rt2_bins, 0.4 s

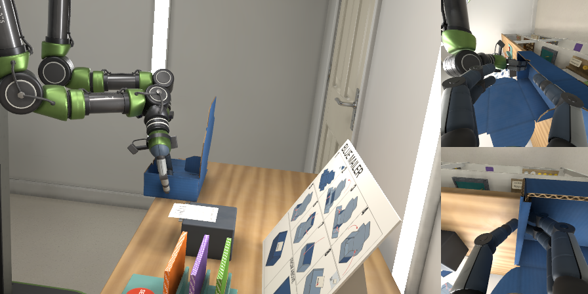R 498 -105 36, 24 -10 -97, -15 98 -13, 5, tips 0 0 145, 12 24 146, -12 20 147. L 413 109 127, 9 -97 -24, 10 24 -96, 63, tips 0 41 145, 12 -40 146, -12 -40 147. Base. Camera 722 -1307 503, -7 96 -27, 99 10 9

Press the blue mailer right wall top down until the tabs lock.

0 128 127 128 128 128 128 255 128 128 128 128 128 128 128 128 128 123 148 102 140 109 131 127 128 128 128 128 128 128 128 128 128 128 128 128
